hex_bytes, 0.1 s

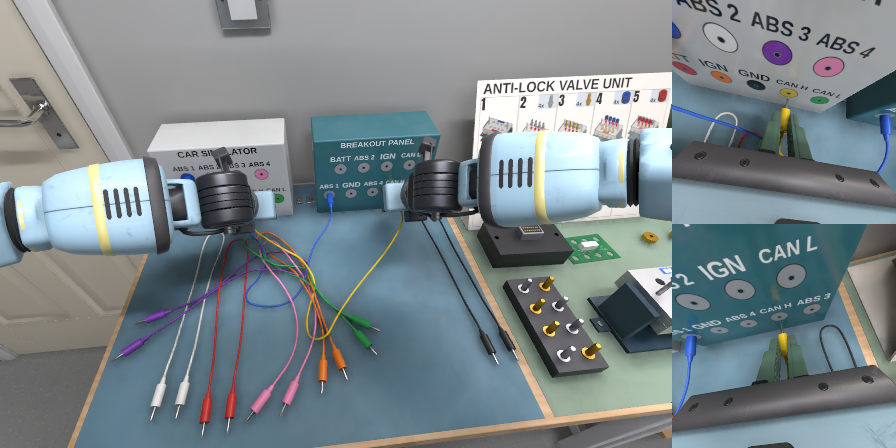R 134 450 502, -7 74 67, 99 0 10, 11. L -169 450 471, -7 74 67, 99 0 11, 11. Base. Head 0 46. Camera 515, 0 72 70, 100 0 0

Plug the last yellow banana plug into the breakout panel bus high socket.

8197FF821800800800FFF8117FD818800800800FFF800800800800800
